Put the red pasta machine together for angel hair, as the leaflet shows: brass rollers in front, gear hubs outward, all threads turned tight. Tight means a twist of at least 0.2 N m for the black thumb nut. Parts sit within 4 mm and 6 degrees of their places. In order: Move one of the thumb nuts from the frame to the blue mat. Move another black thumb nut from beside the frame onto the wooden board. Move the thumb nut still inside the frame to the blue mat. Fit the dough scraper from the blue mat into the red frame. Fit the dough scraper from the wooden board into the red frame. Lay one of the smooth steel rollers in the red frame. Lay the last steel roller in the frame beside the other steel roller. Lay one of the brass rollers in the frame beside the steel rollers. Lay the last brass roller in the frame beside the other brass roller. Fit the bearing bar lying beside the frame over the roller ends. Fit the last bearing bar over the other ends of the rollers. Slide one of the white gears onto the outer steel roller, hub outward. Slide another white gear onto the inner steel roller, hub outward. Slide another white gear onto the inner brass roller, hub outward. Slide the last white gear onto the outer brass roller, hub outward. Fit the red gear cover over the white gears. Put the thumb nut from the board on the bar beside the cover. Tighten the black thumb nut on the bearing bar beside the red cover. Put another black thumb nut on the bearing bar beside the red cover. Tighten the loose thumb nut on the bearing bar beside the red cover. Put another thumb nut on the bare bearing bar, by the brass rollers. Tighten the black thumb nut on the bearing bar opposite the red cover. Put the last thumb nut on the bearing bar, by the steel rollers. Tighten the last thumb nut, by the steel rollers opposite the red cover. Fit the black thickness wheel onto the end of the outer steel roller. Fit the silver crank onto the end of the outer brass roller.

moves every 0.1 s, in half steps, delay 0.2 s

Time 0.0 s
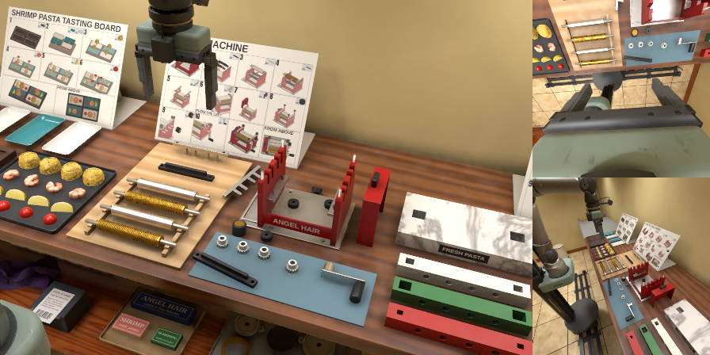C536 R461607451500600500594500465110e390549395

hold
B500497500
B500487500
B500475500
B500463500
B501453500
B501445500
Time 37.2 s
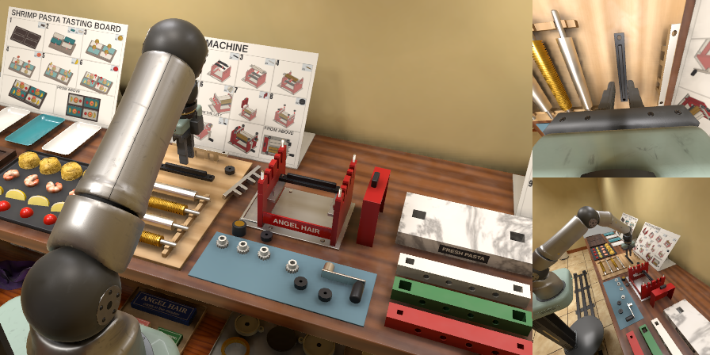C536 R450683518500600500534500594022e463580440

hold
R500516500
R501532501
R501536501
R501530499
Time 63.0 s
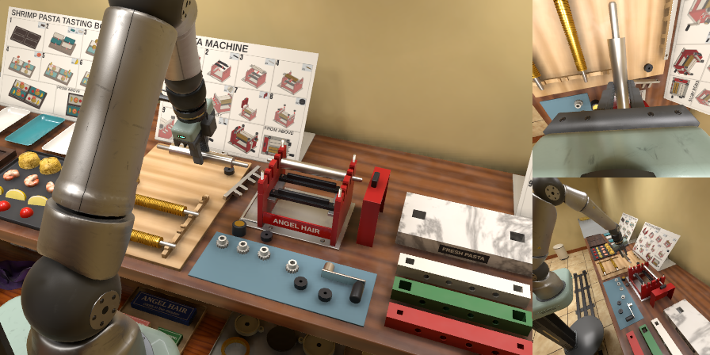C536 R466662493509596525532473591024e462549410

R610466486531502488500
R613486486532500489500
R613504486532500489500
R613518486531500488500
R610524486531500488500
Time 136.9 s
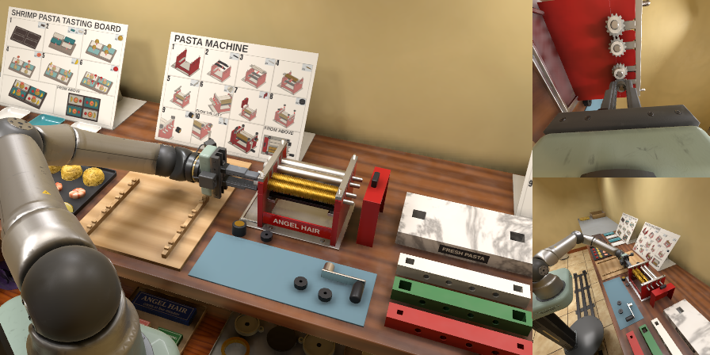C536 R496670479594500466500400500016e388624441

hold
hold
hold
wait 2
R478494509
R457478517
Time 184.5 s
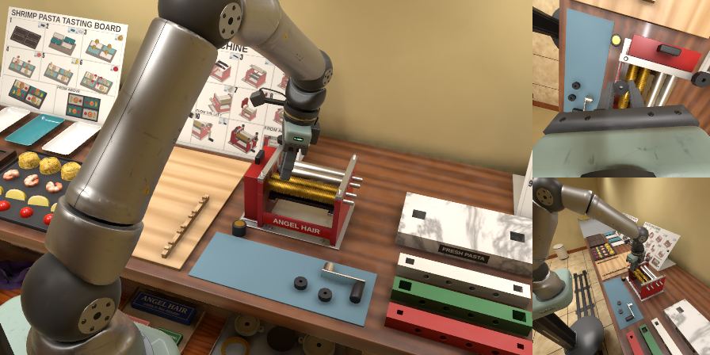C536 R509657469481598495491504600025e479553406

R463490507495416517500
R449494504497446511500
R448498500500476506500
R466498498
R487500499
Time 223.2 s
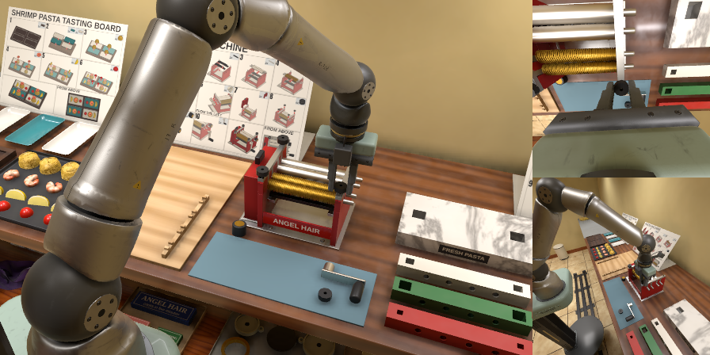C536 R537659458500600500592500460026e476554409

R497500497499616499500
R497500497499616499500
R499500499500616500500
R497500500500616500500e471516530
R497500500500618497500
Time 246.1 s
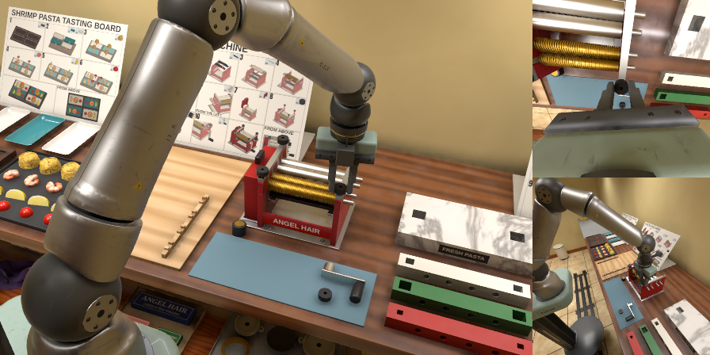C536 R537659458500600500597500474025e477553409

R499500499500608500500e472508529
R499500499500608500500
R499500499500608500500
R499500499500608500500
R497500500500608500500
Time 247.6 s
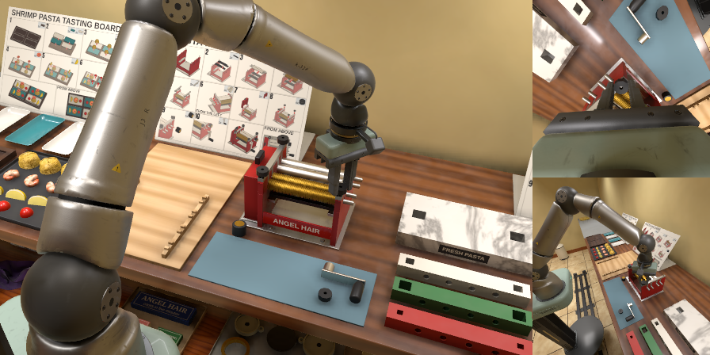C536 R537659458500600500414500448025e463560424

R499500499500522500500
R499500499500544500500
R500500497500552500500
R500500497500550500500
R500500497500542500500
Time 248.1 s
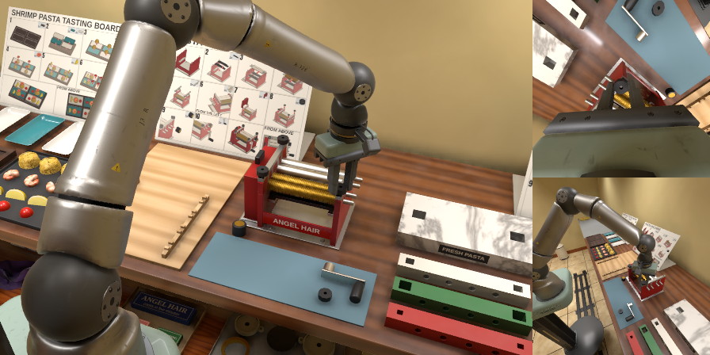C536 R537659458500600500408500461025e462560425

R499500499500534500511
R499500499500522500500
hold
hold
hold
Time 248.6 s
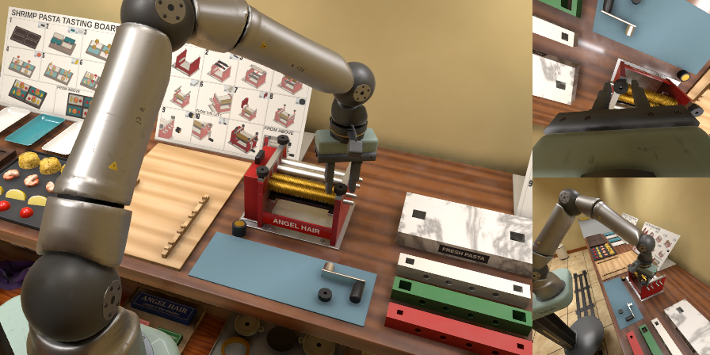C536 R537659457500600500400500492036e460562427

hold
R504484493500488500500
R505474483500472500500
R510496466500446500500
R516530451499420501503
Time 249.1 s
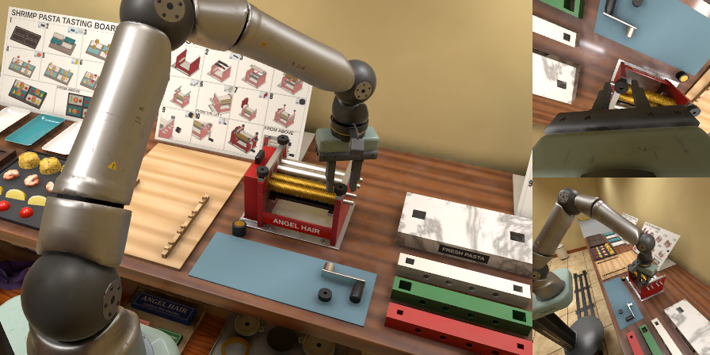C536 R537657456501600500401501486036e461561426

R518544443499406501500
R515546440500402500500e540490469
R507546440500402500500e536490468
R500546442500402500500e537488464
R490546444500400500500
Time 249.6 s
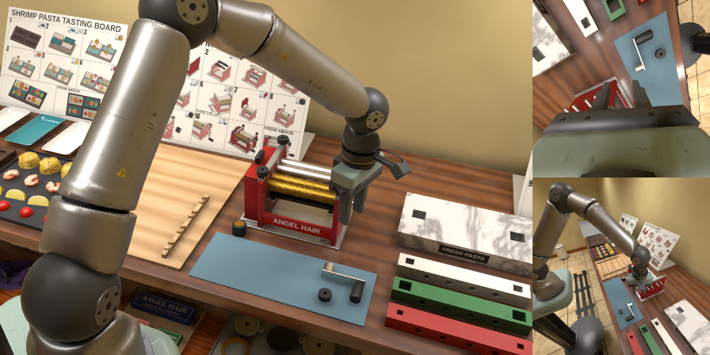C536 R541666442500600500441500419039e469557418

R482546447500400500500
R473546450499400501500
R466544451499402501500
R462542453500406500500
R464540457500416500500
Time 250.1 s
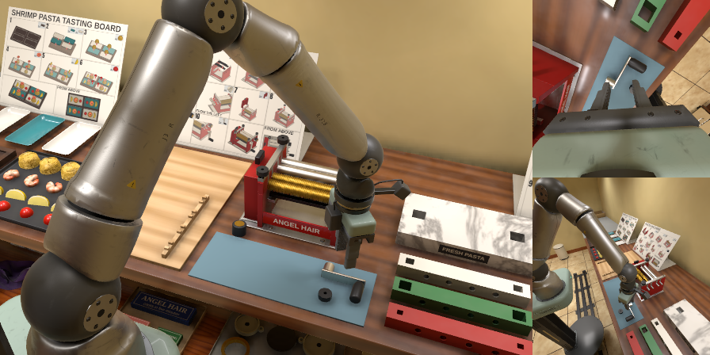C536 R537679427500600500532500405039e478554408

R472532468500434500500
R481520479500454500500
R490510490500476500500
hold
hold
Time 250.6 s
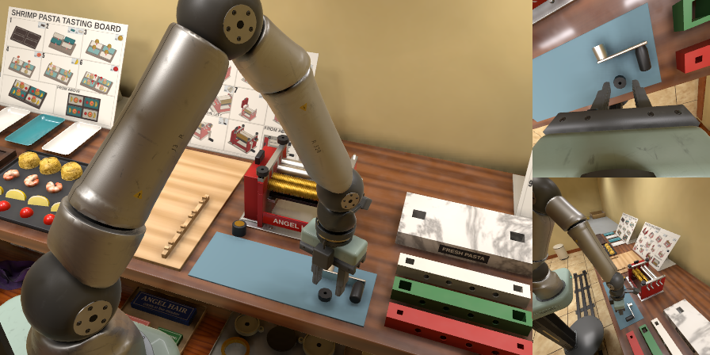C536 R529687418500600500582500443039e484552399

hold
R499514499499504501500
R496528499500506503500
R497532500
R497528500
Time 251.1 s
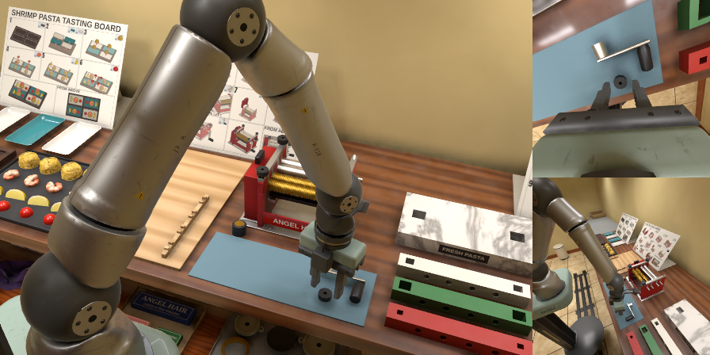C536 R529689418500600500582500442039e485553400

R500516500
hold
R500500500
R499500501500500500461
hold
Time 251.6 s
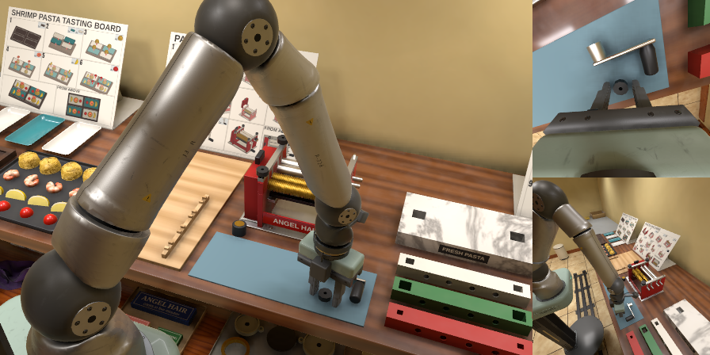C536 R528694418499600500581501441039e489556401

hold
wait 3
R504470504500494500500
R512440514500480500500
R525424538500452500500
R541422561500422500500
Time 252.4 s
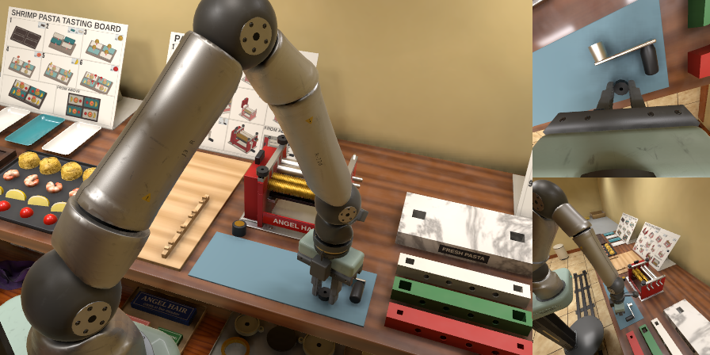C536 R529692419499600500582501443026e488555400

R549422574500406500500
R551422576500402500500
R550426578500400500500
R547432581503398500500
R539442584503398500500e524524512
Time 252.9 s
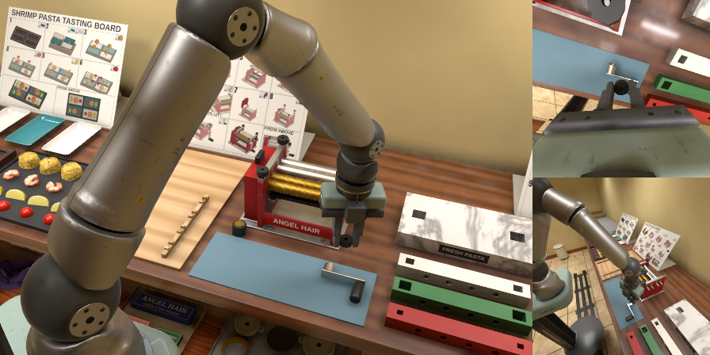C536 R539670435499600499599501512026e485551396

R531456587501396499500
R519472593500394500500
R514484593500396500500
R505494596503396500500
R500500596503398500500
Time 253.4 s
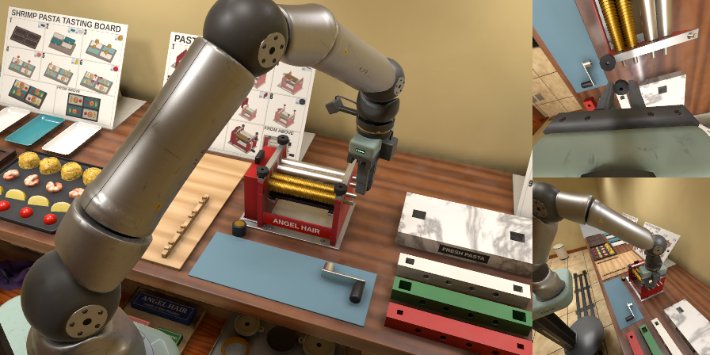C536 R549656458499600499544501590026e493558400

R500502591503404500500
R499502582500412500500
R500502561500432500500
R498502542503454500500
R501500520503476500500
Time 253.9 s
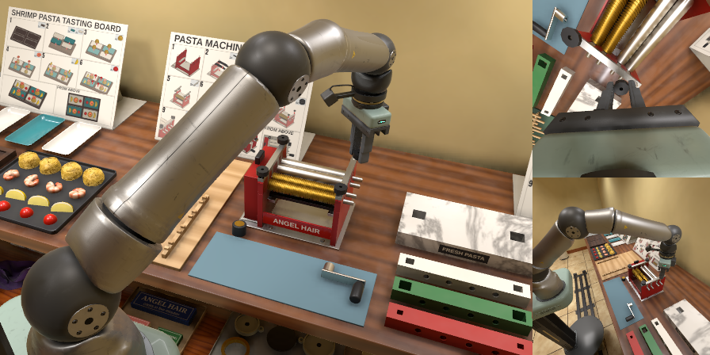C536 R549655483499600499453500589026e501575411

R500500506
hold
hold
R500502500
R499506501499500499500
R496508502499498499500
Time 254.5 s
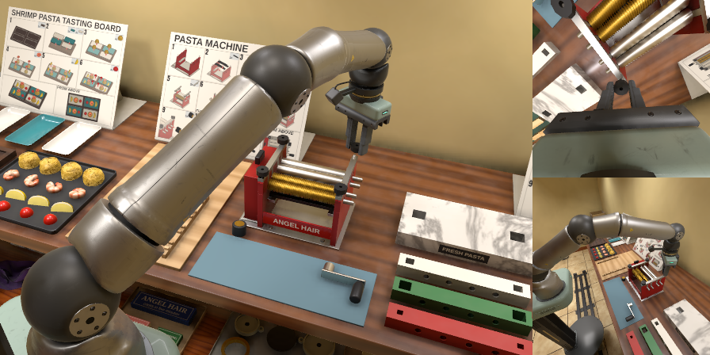C536 R549655489499600500435499576026e501579415

R497510500
R500510500
R501512501
R500512500
R500510500
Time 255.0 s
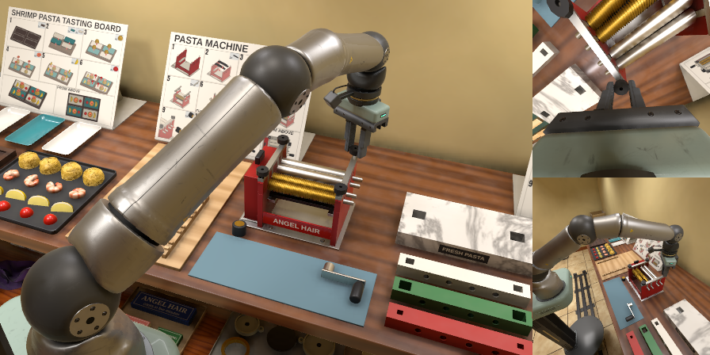C536 R549657489500600499435500576026e501580415

R500510500
hold
R500500500
hold
hold
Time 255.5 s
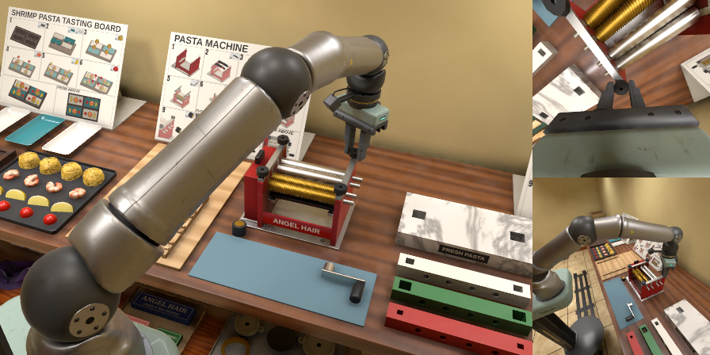C536 R549659489500600499435500576026e502580415

hold
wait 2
R500500500500550500500
R500500500501600499500
R500500500501616499500
R500500500500616500500
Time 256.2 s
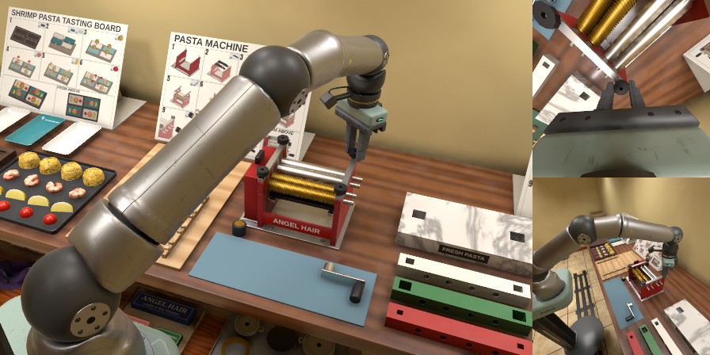C536 R549659489500600500457500590026e501580416

R500500500500616500500
R500500500501616499500
R500500500500616500500
R500500500501616499500
R500500500500616497500
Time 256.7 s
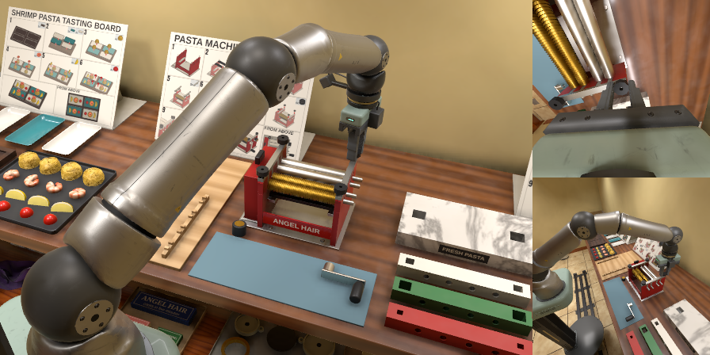C536 R549659489500600500562500578026e496578419

R500500500500616500500
R501500501501616499500
R501500501500616497500
R501500501501618499500
R501500501501618499500
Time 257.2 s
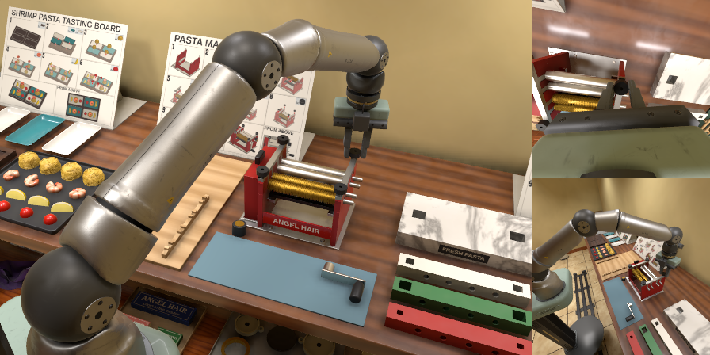C536 R549659489500600500598500479026e491578423

R501500501500616497500
R501500501501616499500
R501500501501616499500
R501500501499616499500
R501500501501618499500
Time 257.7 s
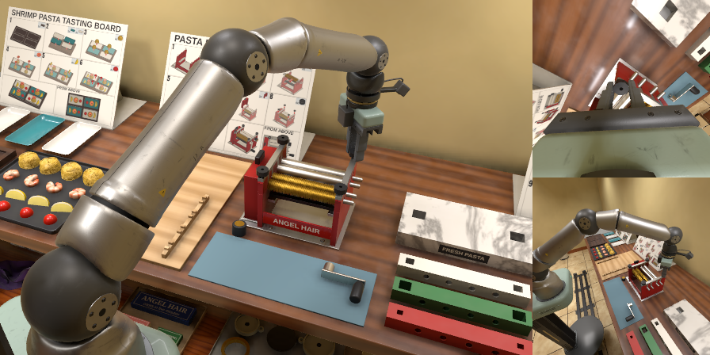C536 R549659489500600500523500403026e487578427

R501500501501618499500
R500500500500616500500
R500500500501616499500
R500500500501618499500
R500500500501616499500
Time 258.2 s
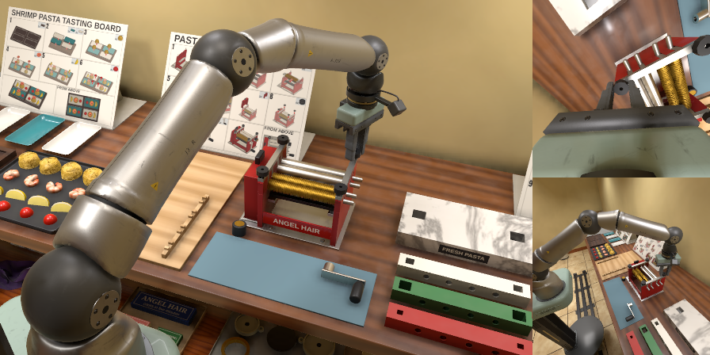C536 R549659489500600500423500437026e482580431

R500500500501616499500
R500498500501608499500
R500498500500566497500
R500498500500516500510
R500498500500456500500
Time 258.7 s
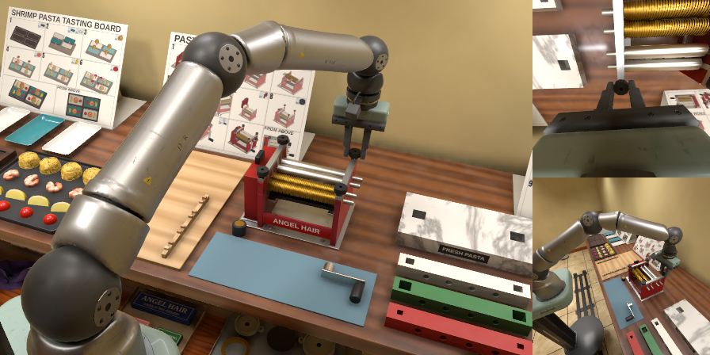C536 R549659489500600500406500535026e478583435

R500500500499406499500
R500502500499386499500
R501500499500384500500
R501498499500382500500
R500500500499382501500
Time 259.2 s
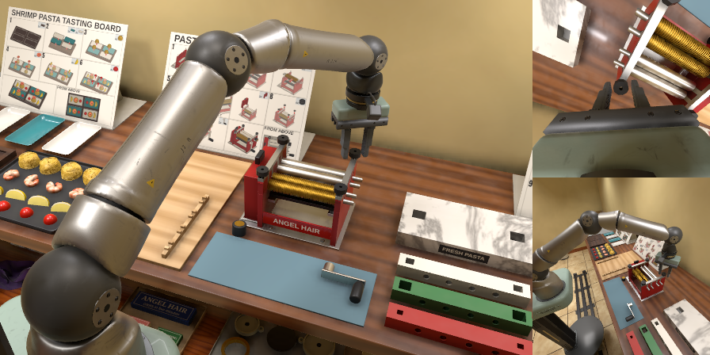C536 R549659490500600500405500470036e480582433

R499500501499384501500
R500500500500384500500
R500500500500384500500
R501500499500384500500
R500500500499384501500e512498490
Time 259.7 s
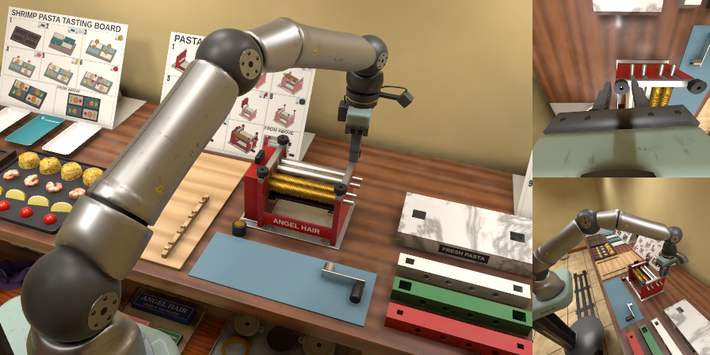C536 R549659490501600500486500401036e485579429

R500500500499384501500
R500502500500384500500
R501500499500384500500
R500498500499384501500
R499500501499384501500
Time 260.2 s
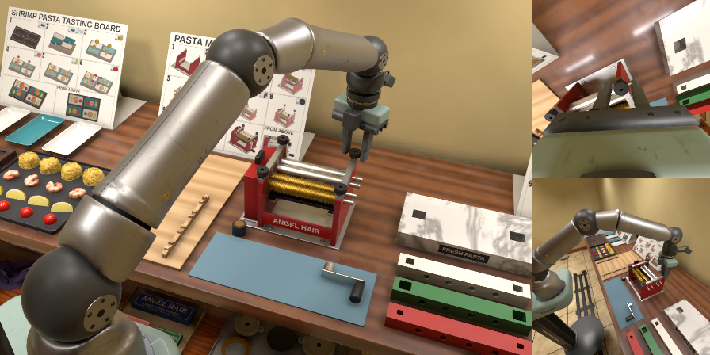C536 R549659489500600500583500444036e489578425

R500500500500382500500
R500500500500384500500
R500500500500384500500
R500500500500384500500
R500500500500384500500
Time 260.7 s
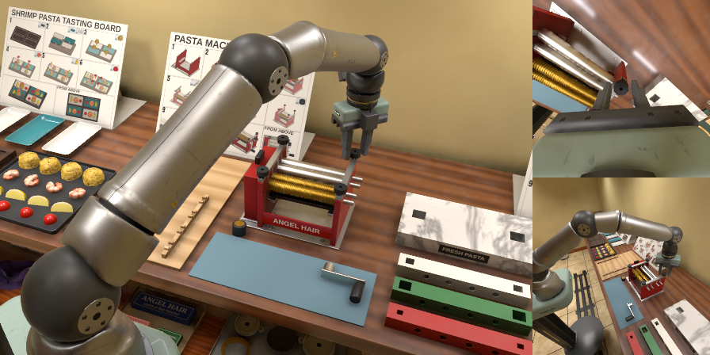C536 R549659490500600499587500550036e494578421

R500502500499384501500
R500500500499382501500
R500500500500390500500
R500500500500434500500
R500500500500486500464
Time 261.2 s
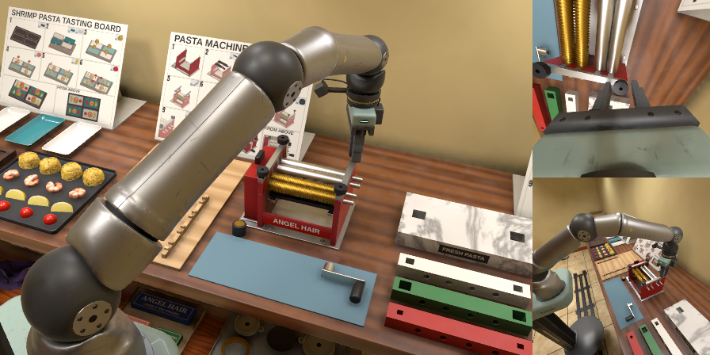C536 R549659490500600499493501600036e499579418

R500500500501546501500
R500500500501594501500
R500500500500614500500
R500500500500618497500
R500500500500618500500
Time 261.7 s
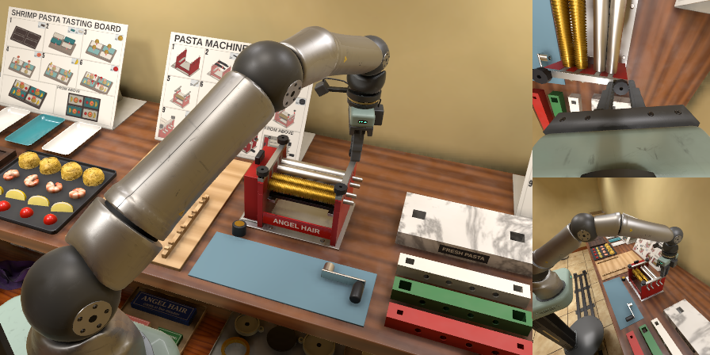C536 R549659489500600500522500598025e499579418

R499500501500616500500
R499500501501616499500
R500498500500618500500
R501498501500616500500
R501498501499616499500
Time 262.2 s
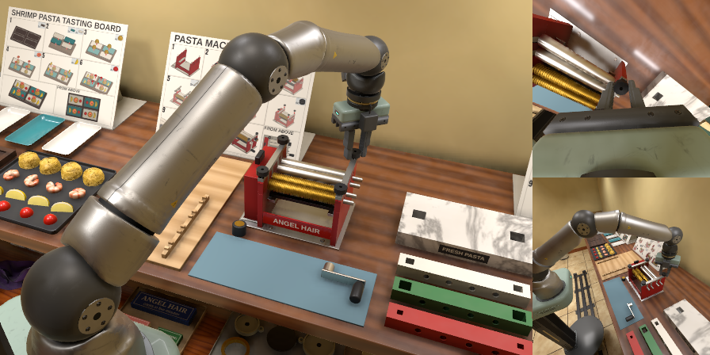C536 R549659489500600500598500522025e494578421

R501498501499616499500
R501498501500616497500
R501498501500618497500
R501498501500618497500
R501498501500616497500
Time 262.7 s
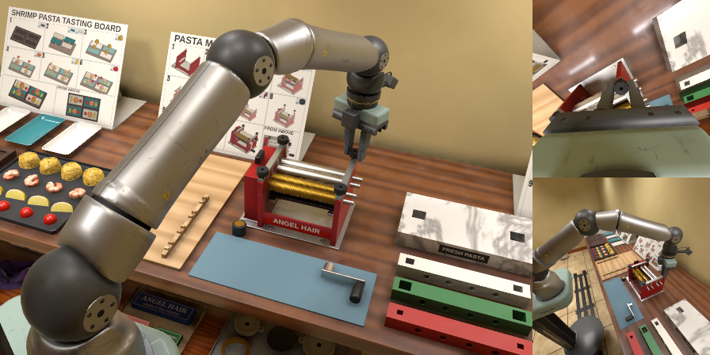C536 R549659489500600500563500422025e489578426

R501498501500616500500
R501498501500616500500
R501498501499616499500
R501498501499616499500
R500498500499618499500
